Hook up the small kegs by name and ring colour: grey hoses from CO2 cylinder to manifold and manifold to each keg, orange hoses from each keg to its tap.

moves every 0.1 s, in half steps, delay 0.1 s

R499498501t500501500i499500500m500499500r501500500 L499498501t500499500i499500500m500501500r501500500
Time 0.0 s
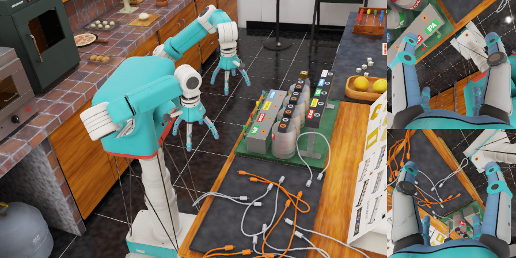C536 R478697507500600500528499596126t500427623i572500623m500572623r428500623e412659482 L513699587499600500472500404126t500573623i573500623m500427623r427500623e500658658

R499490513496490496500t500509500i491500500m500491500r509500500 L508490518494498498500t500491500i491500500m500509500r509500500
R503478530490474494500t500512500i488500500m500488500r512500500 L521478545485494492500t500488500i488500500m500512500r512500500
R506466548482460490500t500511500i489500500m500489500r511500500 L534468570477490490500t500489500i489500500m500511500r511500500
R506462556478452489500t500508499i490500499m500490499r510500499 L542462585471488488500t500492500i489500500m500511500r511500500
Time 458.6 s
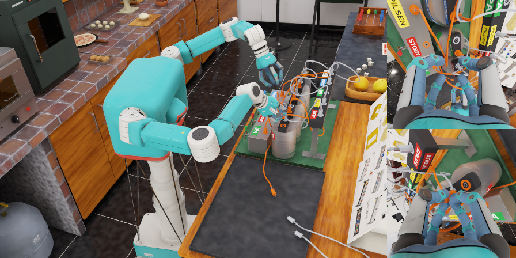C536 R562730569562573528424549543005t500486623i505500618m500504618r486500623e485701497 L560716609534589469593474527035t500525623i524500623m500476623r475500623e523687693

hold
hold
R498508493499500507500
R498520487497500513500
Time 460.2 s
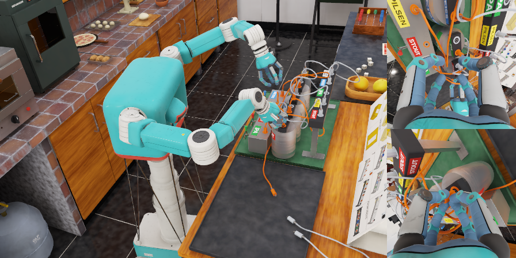C536 R561736567558577527421545542005t500486622i505500618m500504618r486500623e485703497 L560716609534589469593474527035t500525623i524500623m500476623r475500623e523687694

hold
R500520500
R500526500
R501532499
R501536499
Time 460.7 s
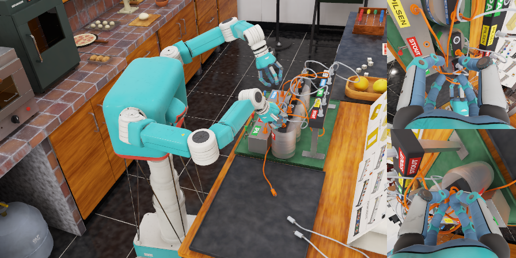C536 R561737567559576527422546542004t500486622i505500618m500504618r487500623e485704497 L560715609534589469593474527035t500525623i524500623m500476623r475500623e523687694

R503542500
R503538500
R503500500500500500500
hold
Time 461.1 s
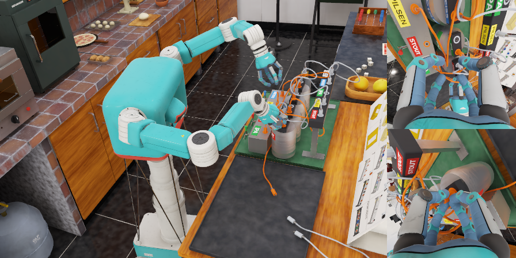C536 R561738567560575528422546542005t500486622i505500618m500504618r487500622e485705496 L560715609534589469593474527035t500525623i524500623m500476623r475500623e523687694

hold
hold
hold
hold
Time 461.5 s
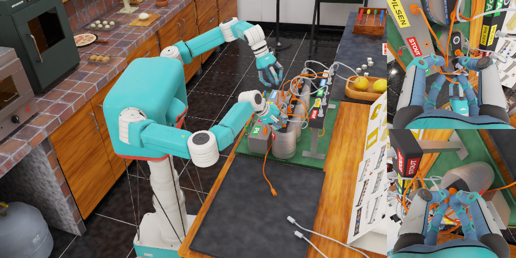C536 R562738566559575528422546542005t500486623i505500618m500504618r487500623e485705496 L560716609534589469593474527035t500525623i524500623m500476623r475500623e523687693

R500500503499502504500
R502498504496502507500
hold
hold
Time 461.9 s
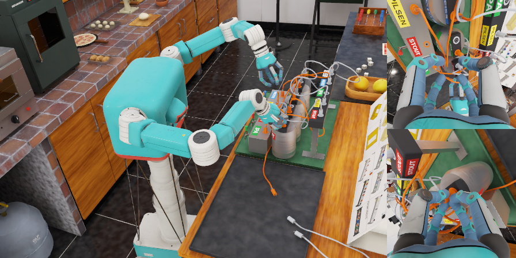C536 R562738567558577526421544542005t500486623i505500618m500504618r487500623e485704497 L560716609534589469593474527035t500525623i524500623m500476623r475500623e523687693

hold
R500500503t500533473i468500466m500469467r542500457
Rt500520487i482500486m500484487r528500479
R501502501t500502498i505500502m500507502r504500497
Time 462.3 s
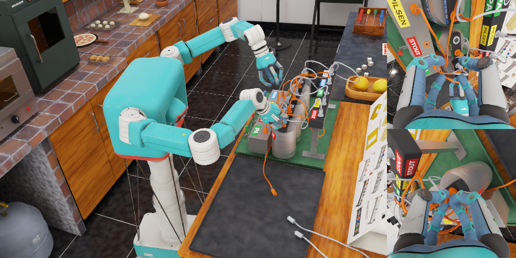C536 R562738567557578526421544542005t500486623i505500618m500504618r487500623e485704498 L560716609534589469593474527035t500525623i524500623m500476623r475500623e523687693

Rt500494501i515500505m500516506r493500501
R501496501m500515505r493500500
R502486504t500495501r493500501
R503478505t500497500r494500500
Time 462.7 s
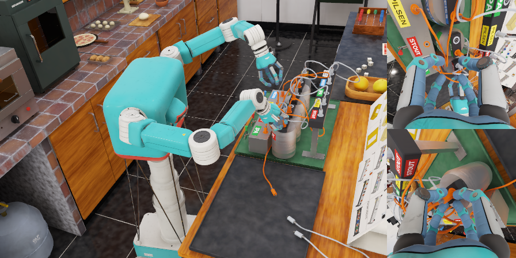C536 R562738566557578526421544542020t500481623i515500622m500515622r482500623e486704498 L560716609534589469593474527035t500525623i524500623m500476623r475500623e523687694

R500478506t500499500
Rt500501500
Rm500501500r497500501
R499494501
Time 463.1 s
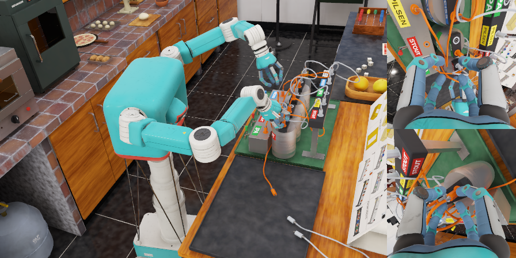C536 R563735567557578526421544542027t500479623i520500623m500520623r479500622e486702499 L560716609534589469593474527035t500525623i524500623m500476623r475500623e523687694

hold
Rt500505500i496500500m500496500r501500501
Rt500506500i495500500m500492500r510500501
Rt500506500i495500500m500495500r510500500
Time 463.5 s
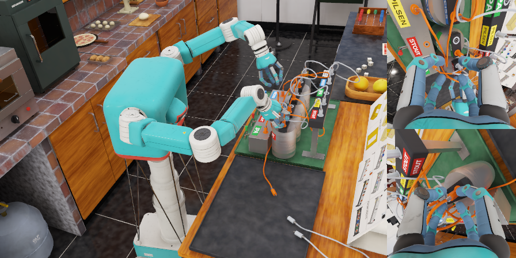C536 R563735567557578526421544542023t500482624i519500623m500519623r480500623e486702499 L560716609534589469593474527035t500525623i524500623m500476623r475500623e523687694

Rt500506500i494500500m500495500r506500500
Rt500505500i495500500m500495500r505500499
Rt500506497i492500496m500492496r508500496
Rt500512494i485500492m500484492r517500492
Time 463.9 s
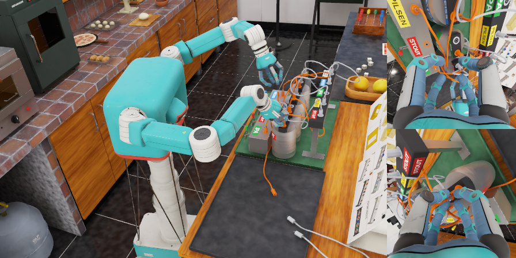C536 R563734567557578526421544542012t500487624i513500624m500512623r488500623e486702499 L560716609534589469593474527035t500525623i524500623m500476623r475500623e523687694

Rt500510495i488500494m500489494r513500494
Rt500510495i487500494m500489495r514500493
Rt500512494i485500492m500488493r515500491
Rt500511494i487500493m500489494r514500492
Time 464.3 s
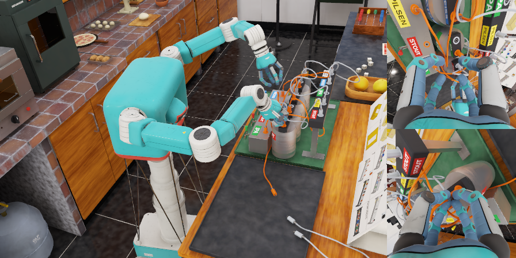C536 R563734567557578526421544542007t500488624i511500623m500509622r490500623e486702499 L560716609534589469593474527035t500525623i524500623m500476623r475500623e523687694

Rm500490494
Rt500510495r513500493
Rt500509495i489500494m500491495
Rr512500494
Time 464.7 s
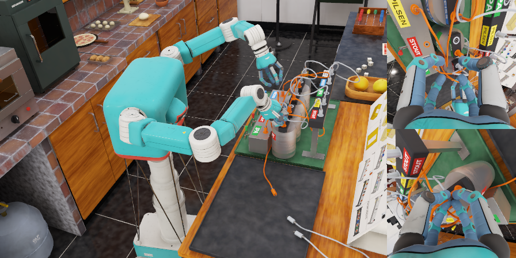C536 R563734567557578526421544542007t500488624i511500623m500508622r490500623e486702499 L560716609534589469593474527035t500525623i524500623m500476623r475500623e523687694

Rm500492496
Rt500508496i490500495r511500495
R499500501
R499506501t500509495i489500494r512500493
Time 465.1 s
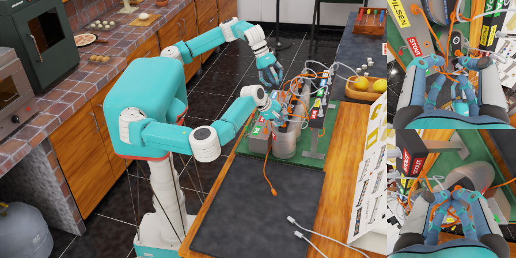C536 R563734567557578526421544542007t500488624i511500623m500508622r490500623e486702499 L560716609534589469593474527035t500525623i524500623m500476623r475500623e523687694

R499514501t500510495m500491495
R500520500
R501526501
R501530501i488500494m500490495r514500493
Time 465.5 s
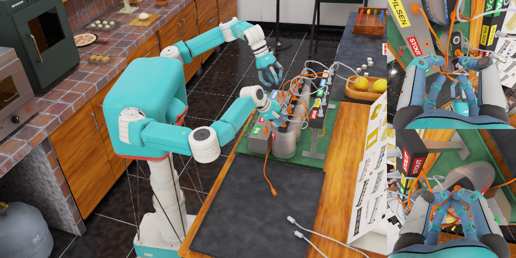C536 R562735567558577526421545542007t500488624i511500622m500508621r490500623e486703498 L560715609534589469593474527035t500525623i524500623m500476623r475500623e523687694

R501536501t500512494i487500493m500489494r515500492
R503542500
R503500500500500500500t500510495i490500495m500492496r513500494
Rt500508496i493500497m500496498r509500496
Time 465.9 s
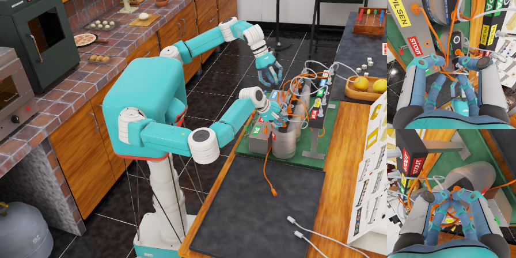C536 R562735567559576527422546542007t500487624i510500622m500507621r490500623e486703498 L560715609534589469593474527035t500525623i524500623m500476623r475500623e523687694

Rm500495498r510500495
R500502503t500509495i492500496m500494497r511500494
Rt500510495i491500495m500492496r513500493
Rt500511494i489500494m500491495r514500492
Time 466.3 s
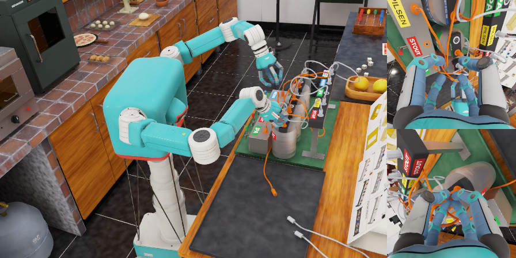C536 R563735567559576526422546543007t500487624i510500622m500507621r490500623e486703498 L560716609534589469593474527035t500525623i524500623m500476623r475500623e523687694

R500500503
R499494504500500503500
R499488507499498504500
R498486506500498503500
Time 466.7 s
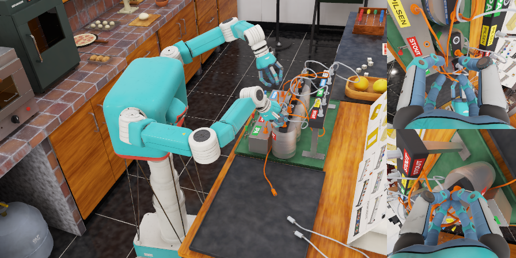C536 R563735567558577526421544542006t500487624i510500622m500507621r491500623e486702499 L560716609534589469593474527035t500525623i524500623m500476623r475500623e523687694

hold
hold
Ri490500495m500493496r512500493
Rt500505496i496500497m500498498r506500496
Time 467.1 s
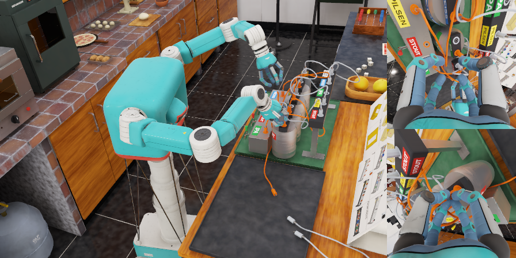C536 R563735567556578527420543542006t500487624i510500622m500507621r491500623e486702499 L561716609534589469593474527035t500525623i524500623m500476623r475500623e523687694

Rt500495498i507500500m500509501r494500499
Rt500489499i514500501m500517502r486500500
Rt500488500i515500502m500517503r484500501
Rm500512502r483500502
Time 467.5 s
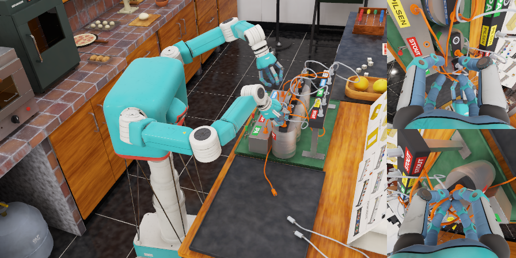C536 R563733568557577527421544542022t500480623i517500622m500516622r486500622e486702499 L560716609534589469593474527035t500525623i524500623m500476623r475500623e523687694

Rt500497501i505500501r486500501
R499498501r488500501
Rt500501500
R497494503r492500501
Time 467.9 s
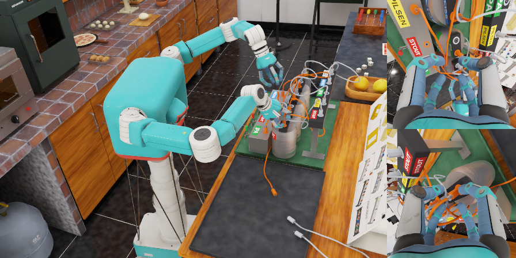C536 R563734567557578527421544542036t500475624i525500623m500524624r475500622e486702499 L560716609534589469593474527035t500525623i524500623m500476623r475500623e523687694

hold
R497492503
R496488502r495500501
R483474495r496500501
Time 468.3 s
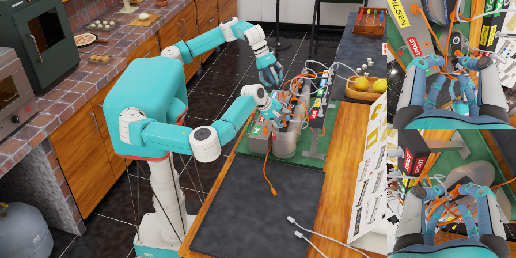C536 R563733567557578527421544542036t500476623i525500623m500525624r473500623e486702499 L560716609534589469593474527035t500525623i524500623m500476623r475500623e523687694

R465458488
R448436480r497500501
R437418471r500500501
R436414470r504500500
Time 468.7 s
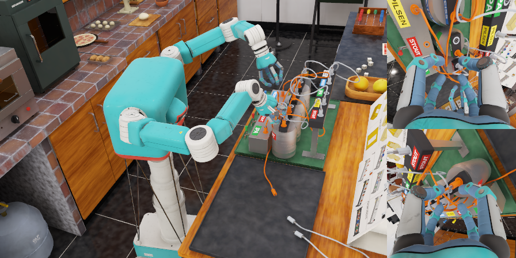C536 R556725565557577527421544542036t500476623i525500623m500525624r470500624e483697494 L560716609534589469593474527035t500525623i524500623m500476623r475500623e523687694

R439418472r505500500
R450432477r504500499
R464448484
R478472491
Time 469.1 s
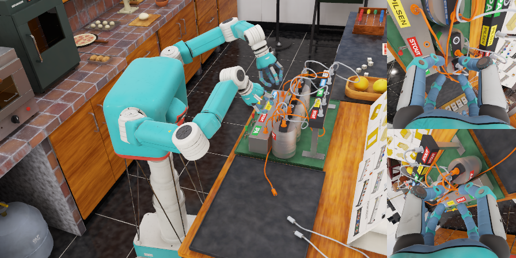C536 R544708559557577527421544542036t500476623i525500623m500525624r474500624e475689488 L560716609534589469593474527035t500525623i524500623m500476623r475500623e523687694

hold
hold
hold
hold
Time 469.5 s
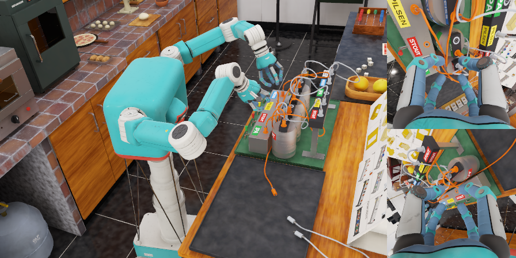C536 R541705558557578527420544542036t500476623i525500623m500525624r475500623e473687487 L560716609534589469593474527035t500525623i524500623m500476623r475500623e523687694

L493496507504512496500
L490496515508526491500
L487498521510536485500
L484498524512542484500
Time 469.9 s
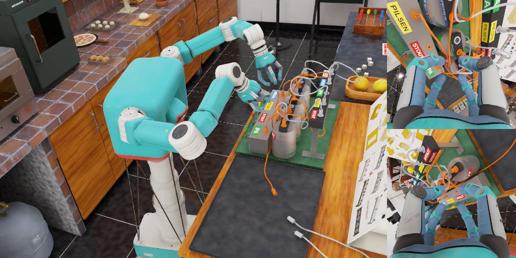C536 R541705558557578527420544542036t500476623i525500623m500525624r475500623e474687487 L559716612534588468594467509035t500525623i524500623m500476623r475500623e522687697

L482496527513544482500
L482496527514546481500
L482496527516546479500
L482496527516546479500
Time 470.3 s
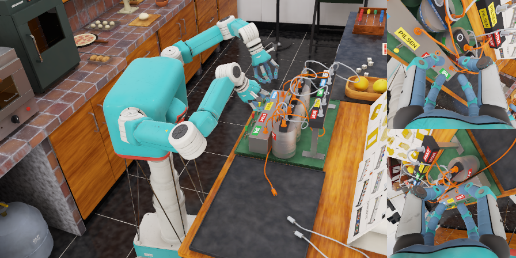C536 R541705558557578527420544542036t500476623i525500623m500525624r475500623e474687487 L555716618535587465585455474035t500525623i524500623m500476623r475500623e519688705

L483496528514546481500
L483496528514546481500
L482496527516546479500
L482498527516546476500
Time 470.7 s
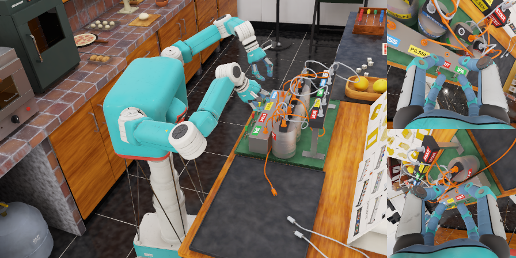C536 R541705558557578527420544542036t500476623i525500623m500525624r475500623e474687487 L552715623536585462566448445035t500525623i524500623m500476623r475500623e517689710

L482498527516546476500
L483496528516546479500
L483496528516546479500
L482496527516544476500
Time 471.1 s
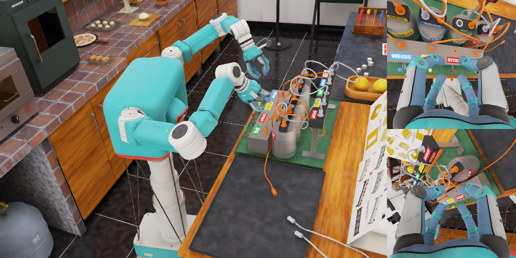C536 R541705558557578527420544542036t500476623i525500623m500525624r475500623e474687487 L549715629536584459533447422035t500525623i524500623m500476623r475500623e512690718

L483498525516540476500
L486496522513536479500
L488498516510530485500
L489498512508522488500
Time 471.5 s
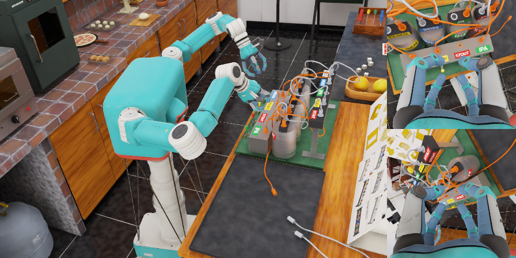C536 R541705558557578527420544542036t500476623i525500623m500525624r475500623e474687487 L546715634537582456497453412035t500525623i524500623m500476623r475500623e506690725

L493496507504512493500
hold
hold
hold
B500500496
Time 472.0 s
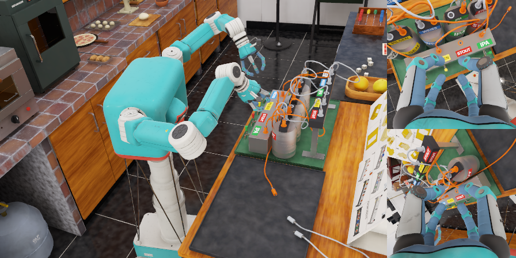C536 R541705558557578527420544542036t500476623i525500623m500525624r475500623e474687487 L545715635537581455491455411035t500525623i524500623m500476623r475500623e505690726

B501500485
B502500469
R497496497 L500498497 B503499454
B503498443
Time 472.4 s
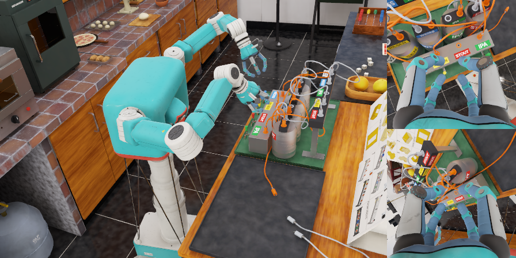C536 R539705553558578524422544545036t500476623i525500623m500525624r475500623e469687485 L546715630535581453487455412035t500525623i524500623m500476623r475500623e511690723

B504496436
R499498499 L499498499 B504494434
B504492438
B504489444
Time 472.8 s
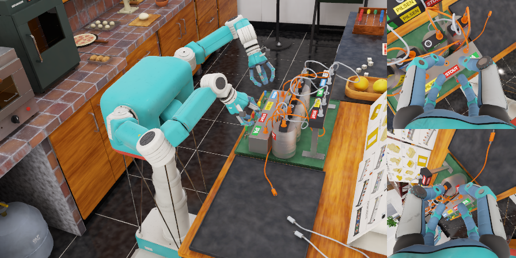C536 R527704531562578511434544561036t500476623i525500623m500525624r475500623e440687479 L551715604524581447468455417035t500525623i524500623m500476623r475500623e539690700

B504487453
B503485466
R501498501 B501484479
L498496506500500500500
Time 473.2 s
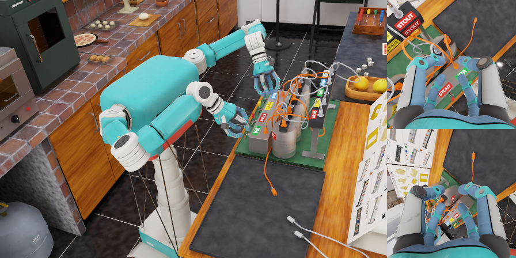C536 R518705518563578503442544569036t500476623i525500623m500525624r475500623e428687479 L552715588517581444458455421035t500525623i524500623m500476623r475500623e550690688

hold
R497496503
hold
hold
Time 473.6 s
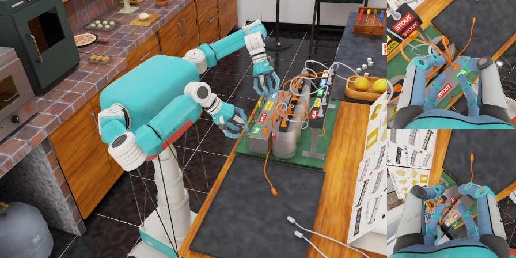C536 R517705518563578503443544570036t500476623i525500623m500525624r475500623e427687479 L551715588517581444457455421035t500525623i524500623m500476623r475500623e550690688

hold
hold
hold
R500500497500502500500 L499498499501502499500 B500500500
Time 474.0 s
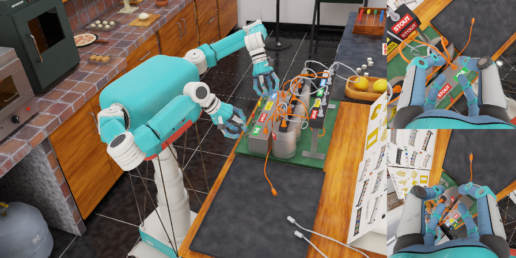C536 R517704518563578502443544570036t500476623i525500623m500525624r475500623e426687479 L551715588516581444457455422035t500525623i524500623m500476623r475500623e550690687

R503512481500510503500 L483502493502512491500
R503524463502520504500 L462506485502524483500
R515542444502530507500 L459516477503532476500
R523554429502538507500 L460524467504540471500
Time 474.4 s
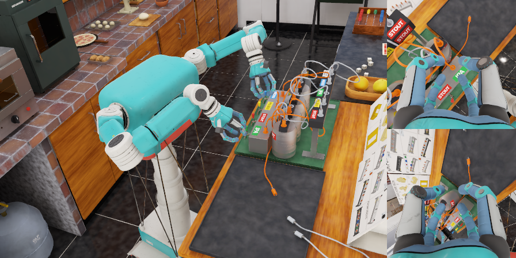C536 R517709512561579496451542576036t500476623i525500623m500525624r475500623e426689479 L545716585517581443443461428035t500525623i524500623m500476623r475500623e552691683

R520558427500542506500 L457528462505544467500
R517556424499542504500 L456530456505544467500
R517556421497542503500 L463534451505544467500
R518558420499544501500 L473538444504544466500
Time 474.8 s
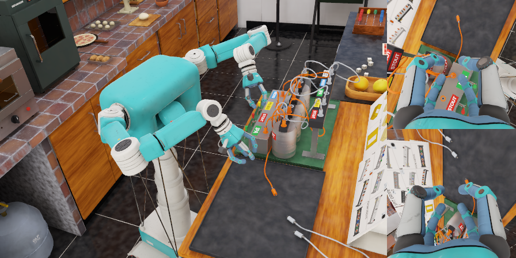C536 R522720497555582481471540587036t500476623i525500623m500525624r475500623e428693479 L538723577517579441418478447035t500525623i524500623m500476623r475500623e554694676

R518560420497546500500 L479544439505544464500
R517558421496544499500 L485546436505544464500
R513552426496540496500 L490550430505544464500
R512548436496536496500 L496554427505542464500
